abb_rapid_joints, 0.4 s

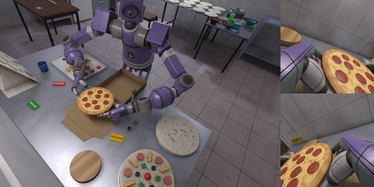R joints 57 55 -49 124 25 -32 107, 509 -63 87, 19 86 -47, 98 -22 0, 72, tips 14 -13 122, 15 104 124, 6 44 74, -9 33 67. L joints 78 56 -63 98 117 -28 17, 540 85 87, -17 -87 -47, -98 19 0, 72, tips 14 12 123, 15 -106 124, 6 -44 74, -9 -33 67. Torso joints 406. Base. Camera 952 379 759, -67 -18 -72, -39 91 12
T_ROB_R: MoveAbsJ [57.4,55.3,-49.4,123.8,24.8,-32.3,107.4], vmax, fine, tool0;
T_ROB_R: g_MoveTo 71.7;
T_ROB_R: Set_thumb [14.1,-12.9,122.4];
T_ROB_R: Set_index [15.1,104.1,124.2];
T_ROB_R: Set_middle [6.0,43.6,74.2];
T_ROB_R: Set_ring [-8.9,33.3,66.9];
T_ROB_L: MoveAbsJ [77.8,55.8,-63.3,98.0,117.4,-27.8,17.0], vmax, fine, tool0;
T_ROB_L: g_MoveTo 71.9;
T_ROB_L: Set_thumb [14.0,12.3,122.8];
T_ROB_L: Set_index [14.6,-105.7,123.6];
T_ROB_L: Set_middle [6.5,-43.5,74.1];
T_ROB_L: Set_ring [-9.2,-33.3,67.4];
Set_torso [405.9];
Set_base [0.0,0.0,0.0];

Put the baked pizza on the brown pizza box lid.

T_ROB_R: MoveAbsJ [57.4,55.2,-49.4,123.9,24.7,-32.7,107.4], vmax, fine, tool0;
T_ROB_R: g_MoveTo 71.6;
T_ROB_R: Set_thumb [14.4,-13.3,123.0];
T_ROB_R: Set_index [15.5,105.7,124.1];
T_ROB_R: Set_middle [5.8,43.6,74.1];
T_ROB_R: Set_ring [-8.9,33.3,67.0];
T_ROB_L: MoveAbsJ [77.8,55.8,-63.3,98.0,117.4,-27.8,16.9], vmax, fine, tool0;
T_ROB_L: g_MoveTo 71.3;
T_ROB_L: Set_thumb [15.5,11.8,123.2];
T_ROB_L: Set_index [15.9,-105.0,124.0];
T_ROB_L: Set_middle [6.5,-43.5,74.0];
T_ROB_L: Set_ring [-9.5,-33.4,67.0];
Set_base [-3.1,-12.1,0.6];
